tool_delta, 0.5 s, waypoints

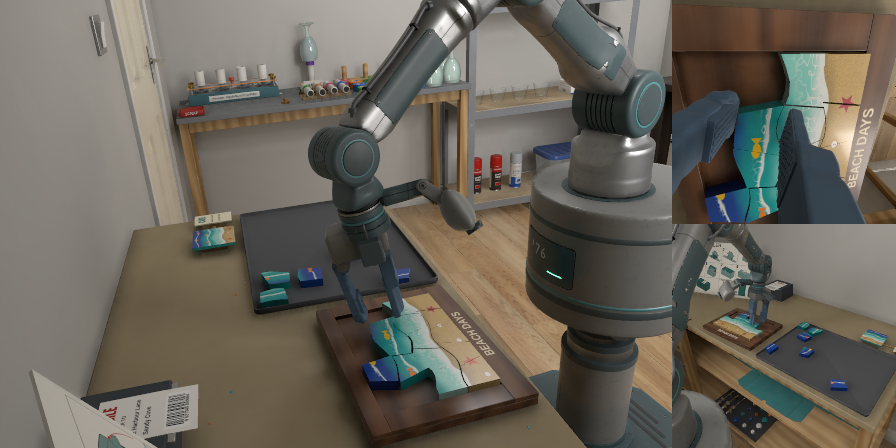R 48 460 731, 22 97 2, 97 -22 -2, 37. Base. Camera 515, -3 40 92, 100 8 0

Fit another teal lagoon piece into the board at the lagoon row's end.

R500467485498481580463 B500500500
